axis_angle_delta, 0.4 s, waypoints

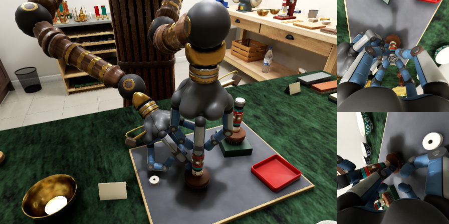R 826 222 63, 53 59 -61, -80 11 -59, 15, tips 0 0 179, 35 0 132, 0 34 132, -34 0 132. L 848 245 161, 0 -1 -100, 14 99 0, 26, tips 0 23 178, 23 0 178, 0 -22 178, -22 0 177. Base. Camera 1256 189 527, -83 -4 -55, -2 100 -3

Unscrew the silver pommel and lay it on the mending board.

right position: 0.0 0.0 -0.7; rotation: -0.58 0.81 -0.09 0.6; gripper: 1.3; thumb: 0.0 0.1 -0.1; index: 0.0 0.0 0.0; middle: 0.0 0.0 0.0; ring: 0.0 0.0 0.0
left position: 0.0 0.0 -0.1; rotation: 0.00 0.00 1.00 46.6; gripper: 1.0; thumb: 0.0 -2.1 -1.3; index: -3.0 -0.1 -1.9; middle: 0.0 3.1 -2.0; ring: 2.9 0.0 -1.9
base: 0.0 0.0 0.0
